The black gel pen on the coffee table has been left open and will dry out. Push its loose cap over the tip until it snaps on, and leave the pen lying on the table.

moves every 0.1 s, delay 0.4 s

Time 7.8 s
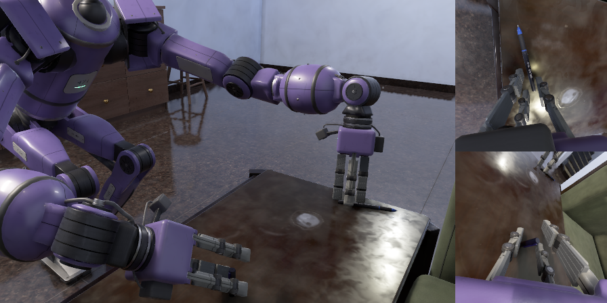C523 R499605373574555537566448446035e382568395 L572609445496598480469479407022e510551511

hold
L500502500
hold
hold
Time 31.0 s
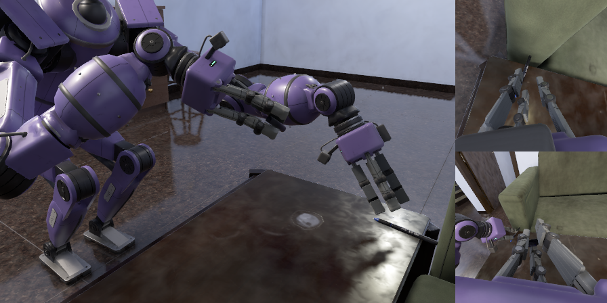C523 R519547406586540470455534417008e399568398 L585597419544578455489455411024e505563511

L503502501491479512500
L503507500494485508500
L504511498496491505500
L503512497
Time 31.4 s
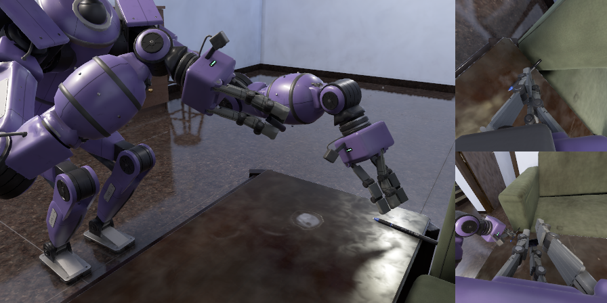C523 R519547406586540470455534417008e399568398 L586598420542581458539443428000e504560507

L503511498
hold
hold
L500500500
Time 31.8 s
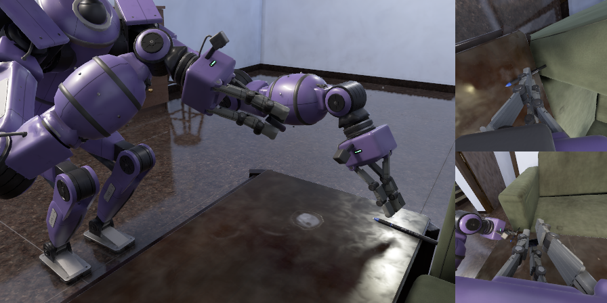C523 R519547406586540470455534417008e399568398 L588602420540582459559443443000e503558504

L500501500
hold
hold
hold
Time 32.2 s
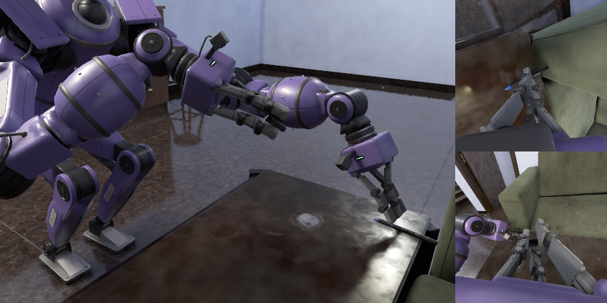C523 R519547406587540470455534417008e399568398 L588603419540582459558443442000e503557503

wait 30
L501501500
L501503499499500499500
L501504499
L502505499499499499500
L502504499499499498500
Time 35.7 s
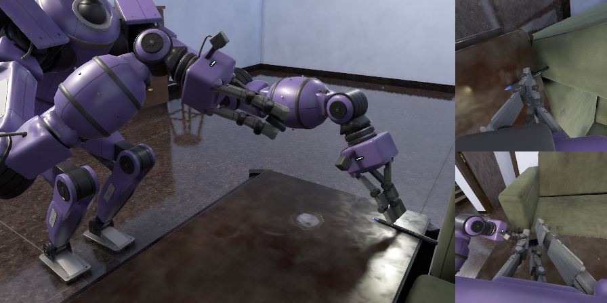C523 R519547406586540470455534417008e399568398 L588604419540582459558443442000e503557503

L501504499499500498500
L502504499498500499500
L502504499498500499500
hold
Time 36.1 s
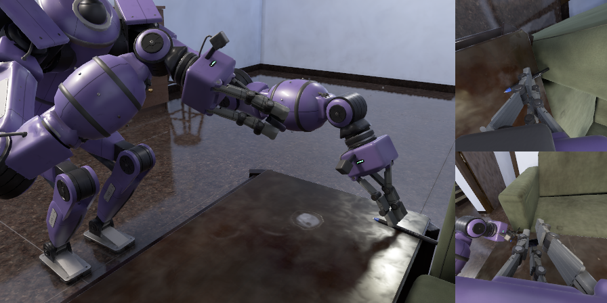C523 R519547406586540470455534417008e399568398 L589606419542580459558441444000e502559503

L500502500
L500501500
L500502500
hold
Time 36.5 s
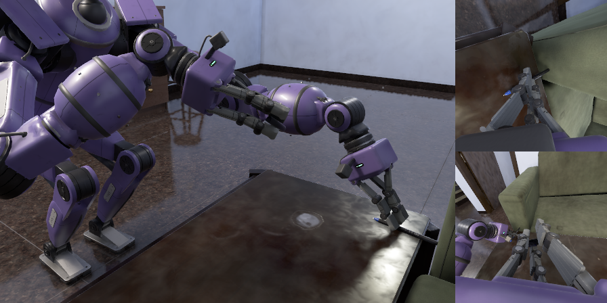C523 R519547406586540470455534417008e399568398 L590607418544579457557439445000e502560504

L500501500
L500501500
L500502500
L500502500
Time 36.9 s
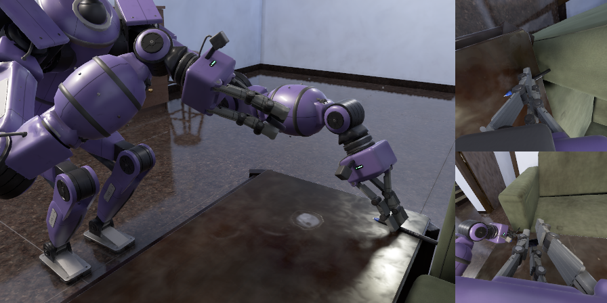C523 R519547406586540470455534417008e399568398 L590608418544579457557439445000e502560504

L500501500
L500502500
hold
L500503500
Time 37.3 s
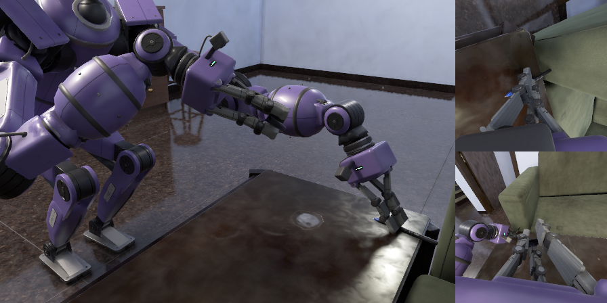C523 R519547406587540470455534417008e399568398 L590609418544579457557439445000e502560504

hold
L500500500
hold
hold
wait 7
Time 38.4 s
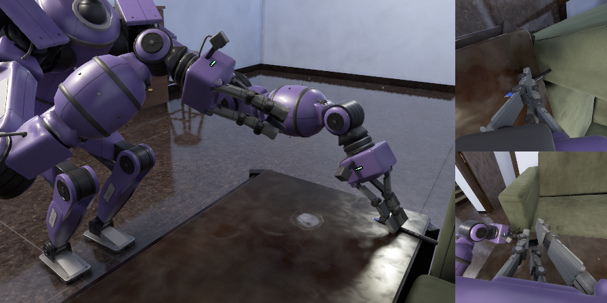C523 R519547406586540470455534417008e399568398 L590609418544579457557439445000e502560504

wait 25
L500502500
L500503501
L498504502
L496504505
L492504508
L489504511
L487504512
L487504513
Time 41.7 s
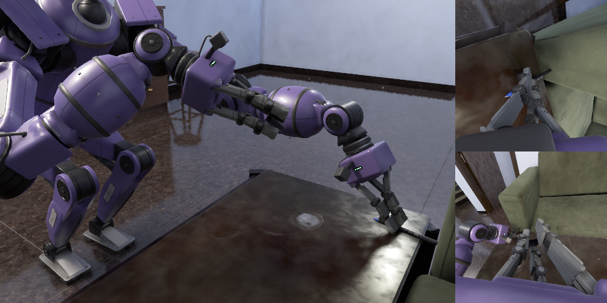C523 R519547406587540470455534417008e399568398 L589609420544578456556438445000e502563505

L489504512
L491504510
L493504508
L496504506
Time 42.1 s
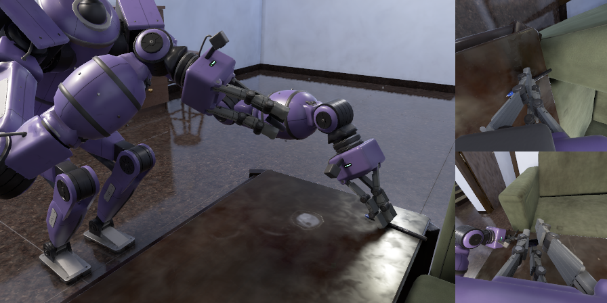C523 R519547406587540470455534417008e399568398 L584609424544578456556438445000e500573512

L498504503
L499504502
hold
hold
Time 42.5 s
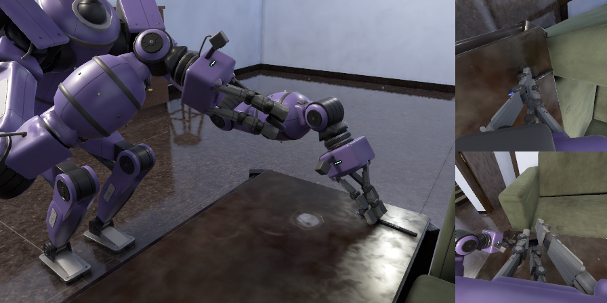C523 R519547406587540470455534417008e399568398 L581609427544578456556438445000e499577516

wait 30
L498504503
L495505506
L490505510
L486505513
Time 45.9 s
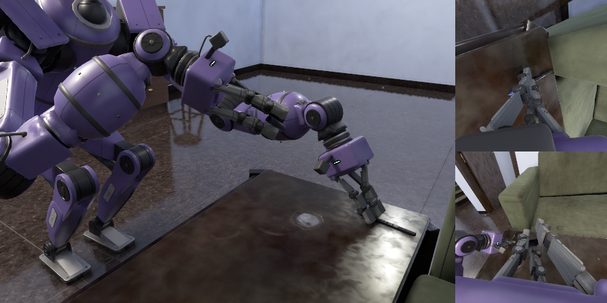C523 R519547406587540470455534417008e399568398 L581609427544579456556438445000e499578516

L482505517
L479504520
L476504523
L475504523e492519526
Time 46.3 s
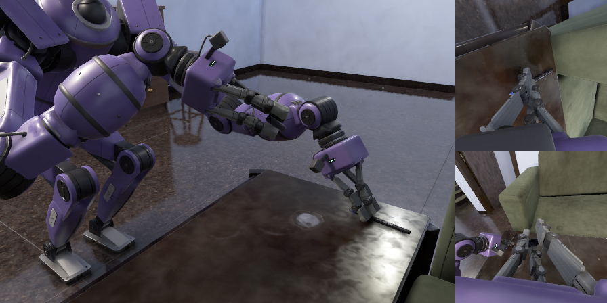C523 R519547406587540470455534417008e399568398 L576609431544578456556438445000e498582521

L474504524
L474504524
L475504524
L476504523
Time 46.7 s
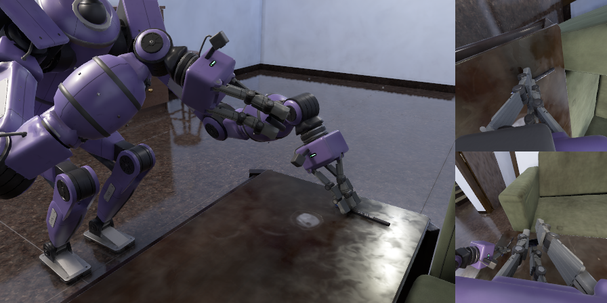C523 R519547406587540470455534417008e399568398 L566609441544578456556438445000e494591531

L478503520
L481503517
L485503514
L489503511
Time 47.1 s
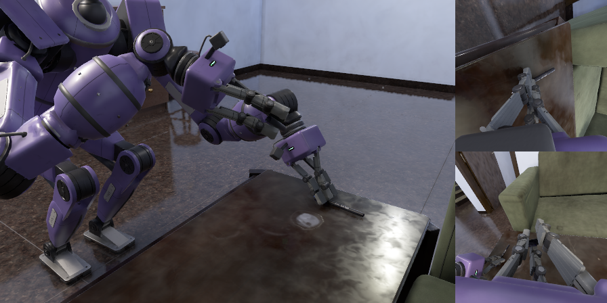C523 R519547406587540470455534417008e399568398 L557609450544578456556438446000e489599541

L492503507e498502508
L495502505
L498498503
L499492501501500500500
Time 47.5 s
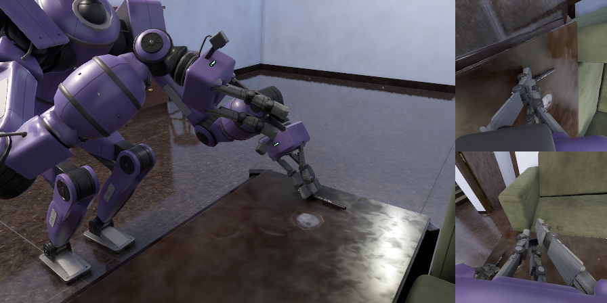C523 R519547406587540470455534417008e399568398 L550609456544578456556438445000e486602546

L501483499501501500500
L501480498502504500535
L503485497505509500500
L505492496508515500500
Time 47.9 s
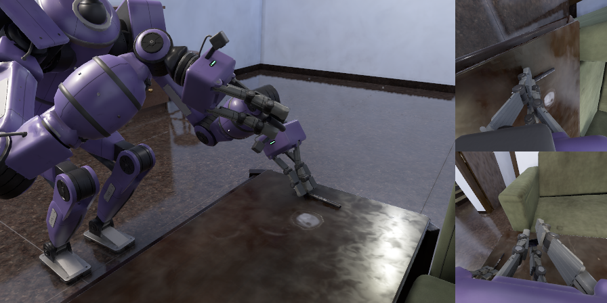C523 R519547406586540470455534417008e399568398 L549608457544579457556438445000e486602547

L506497494510521501500
L507499493512525501500
L507499492513527501500
L508498492514528500500
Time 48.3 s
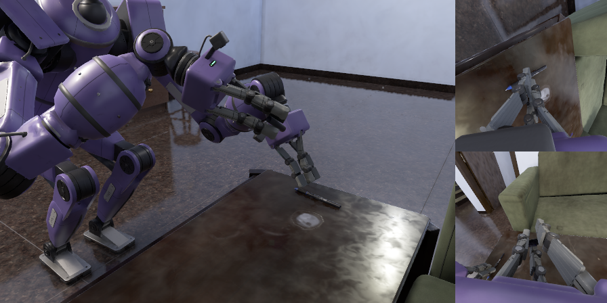C523 R519547406586540470455534417008e399568398 L550601455537583457545444431014e492596545

L508498492514529500500
L508499493514529501500
L508499493514529501500
L508498493514528500500
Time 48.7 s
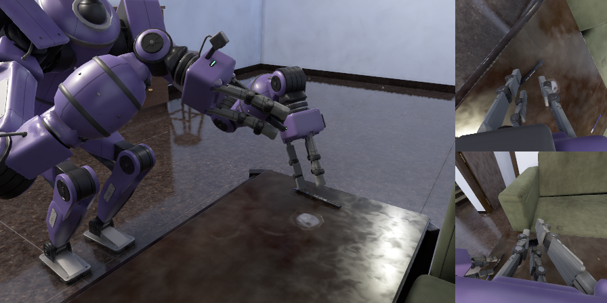C523 R519547406586540470455534417008e399568398 L553601452521590462517459411035e503584541

L508498492514528500500
L508499492514529500500
L508499493513527500500
L507499494511523500500
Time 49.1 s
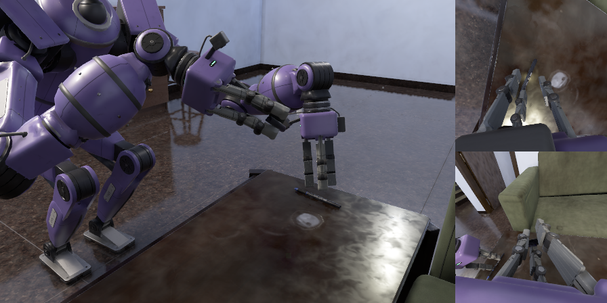C523 R519547406586540470455534417008e400568398 L556600449507597477476479405035e510570530

L505500495509518500500
L504501497506514499500
L502505498503508499500
L501509499
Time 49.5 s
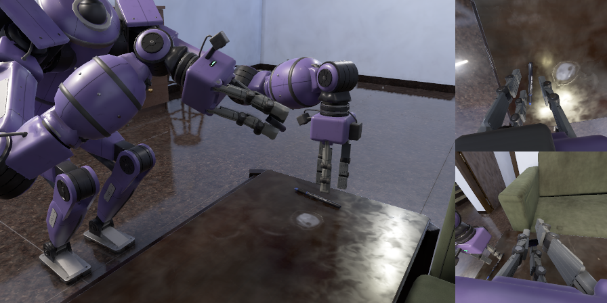C523 R519547406586540470455534417008e400568398 L560600446500600497438497422035e511555516

L500507500501500500500
L500503500
hold
hold
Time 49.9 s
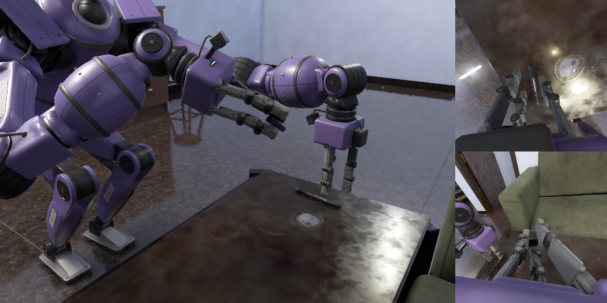C523 R519547406586540470455534417008e399568398 L561603445500600501430501428035e510552511

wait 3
L499505501499501500487
L498510501
L498513501499501500500
L499511499
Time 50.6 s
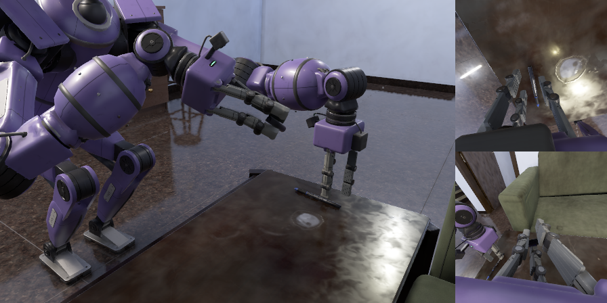C523 R519547406586540470455534417008e399568398 L561603445500600502430501428035e509551510

L499510500
L500508500
L500505500
hold
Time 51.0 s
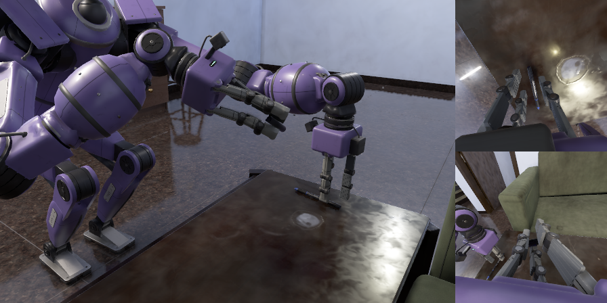C523 R519547406586540470455534417008e399568398 L560607445500600500429501429026e509555512

L500500500500500499490
L500500500500500499478
hold
hold
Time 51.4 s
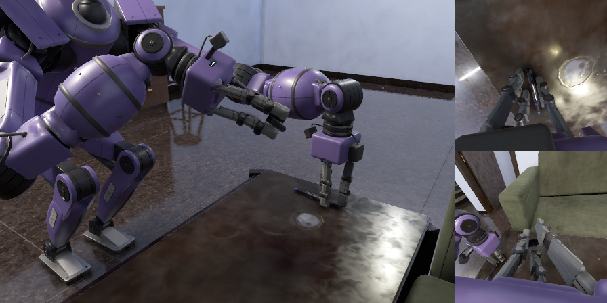C523 R519547406587540470455534417008e399568398 L560610445500600500429500429022e509556512

hold
hold
hold
hold
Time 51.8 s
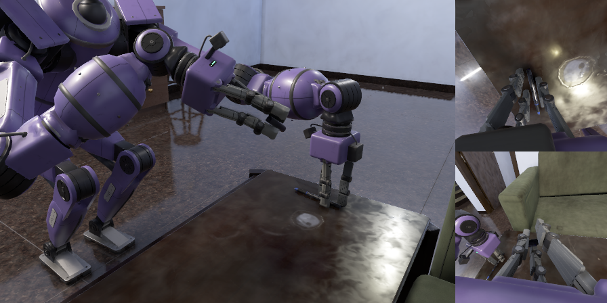C523 R519547406587540470455534417008e399568398 L560610445501600500429501429010e509556512

R500501500503501500500 L500494500
R501502500506503500500 L500487500
R502505499511506499500 L501474498499499500500
R503509498517508499500 L503464495496498500500
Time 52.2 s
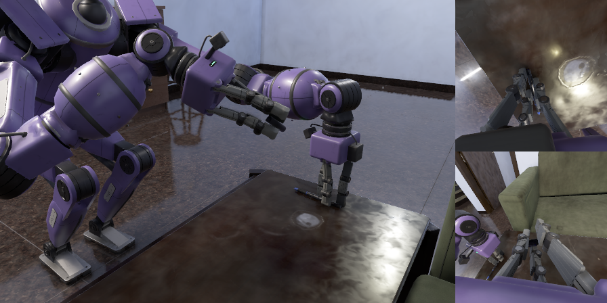C523 R519547406586540470455534417008e399568398 L560610445501600500429501429008e509556512

R504514498523511499500 L507457489491494500500
R505517498528514498500 L510456484486490499500
R506520498531515498500 L513459478481487499500e507492509
R506520498531515498500 L514463475479485498500e505498511
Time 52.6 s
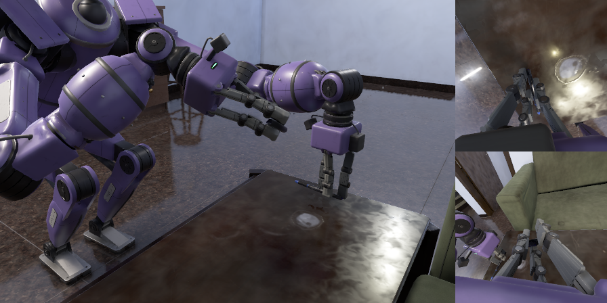C523 R520550405585544471450548428008e402571400 L561599444502600497430499428008e510553513

R507519498532515498500 L515464474478484498500
R506519498532516498500 L515464474477484498500
R506520498532516498500 L515465474477484498500
R506520499531515498500 L515465474477485498500
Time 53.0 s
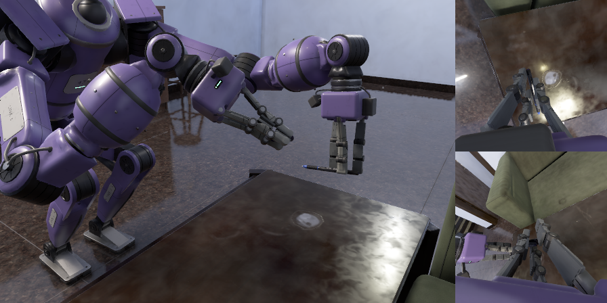C523 R522558404580554475440574468008e409578408 L566581435506596473445480419008e513549515

R506519499531515498500 L514465474478485497500
R508517499529514498500 L511468477479486497500
R513512500524512499500 L502476480483488498500
R517506502517509499500 L495484483487491499500
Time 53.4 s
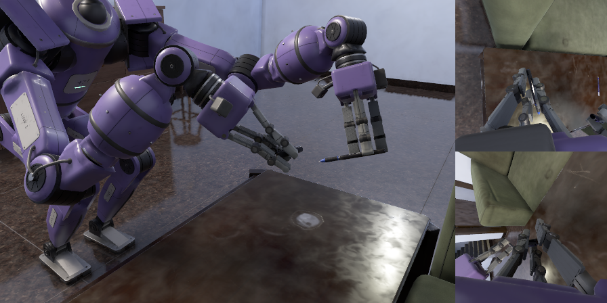C523 R525566404578561486442579521008e415585417 L572565424518581445463453419008e513551517

R517500503509505500500 L489494489
R514498502 L489501495498499499500
R508497501 L492503499
hold
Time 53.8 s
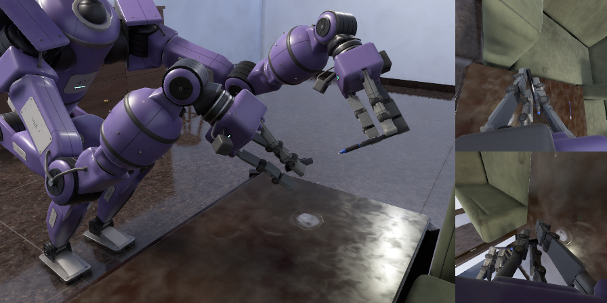C523 R531572404577563496451564559008e421587425 L573554414532564430476434429008e511557517

L500500500
hold
hold
hold
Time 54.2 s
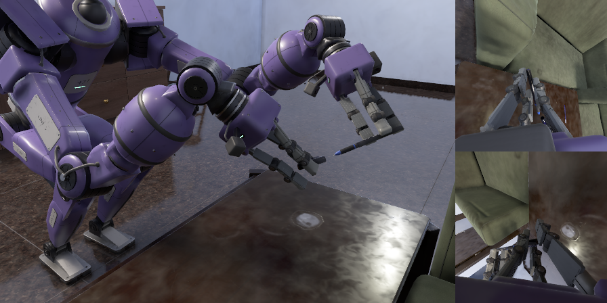C523 R534571404577564496451563560008e424585425 L570555414532563429476433429008e510560517

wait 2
L497500498
L494501496
L492501495
L492501495500501499500
L492502497
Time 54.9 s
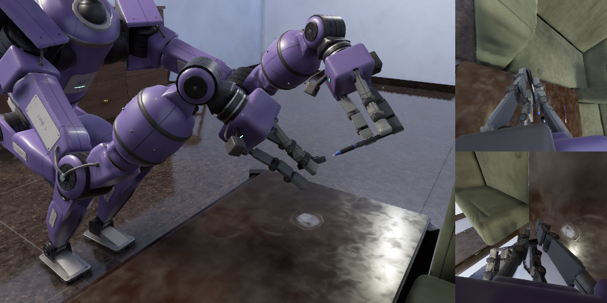C523 R534571404577564496451564560008e424585425 L570554413532563429476433429008e510560517

L492503499
L493504500
L494504500
L495504500
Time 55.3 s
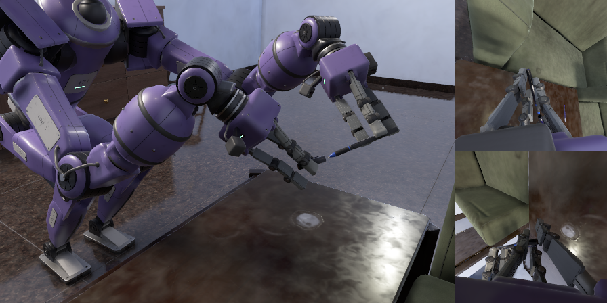C523 R534571404577564496451564560008e424585425 L566555412532563429475434430008e509561516

L496503500
L496503501
R500499500500500499500 L497503501
L497502499
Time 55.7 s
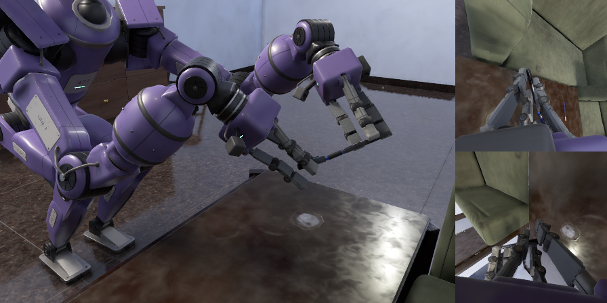C523 R534571404577564496451563560008e424585425 L564557412532563429475434430008e508563517

R501498500 L497500498
L497499498
L496499498
L496499497
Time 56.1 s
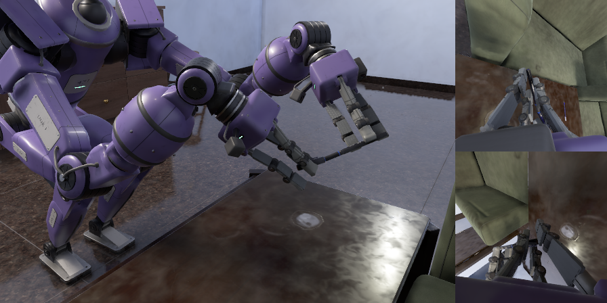C523 R534571404577564496451563559008e424586425 L563557412533563429475433430008e508565517

L496499497
L496498497
L498499498500499502500
L500505502498496507500
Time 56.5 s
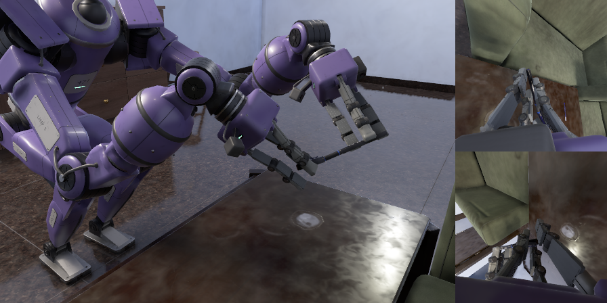C523 R534571404577563496451564560008e424586425 L562557411533563430475434429008e508564517

L501511506496493512500
L500511506496494511500
L497507503497497506500
L494504500499498502500
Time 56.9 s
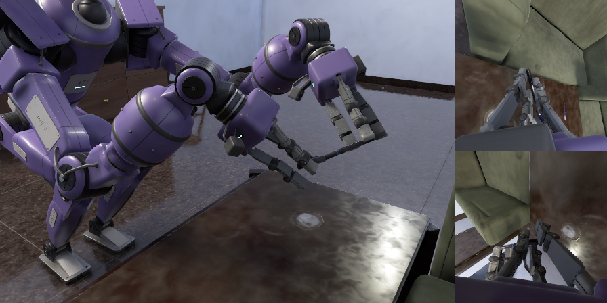C523 R534571404578563495452564560008e424586425 L562557411532564430479433429008e507564516

L492503499
L491503498
L491503498e500503503
L492503498
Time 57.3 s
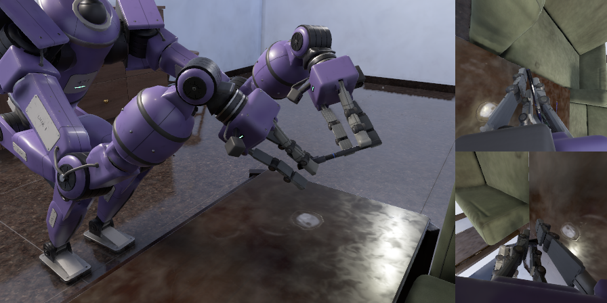C523 R534571404577563496451564560008e424586425 L560561413529564429491428431008e506568517

L494502499
L496501499
hold
hold
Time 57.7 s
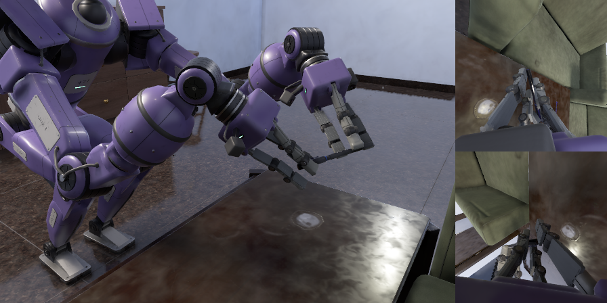C523 R534571404577563496451564560008e424586425 L557562412529564429491428431008e506569518

hold
L496502499
L491503498
L488504497
L486504497
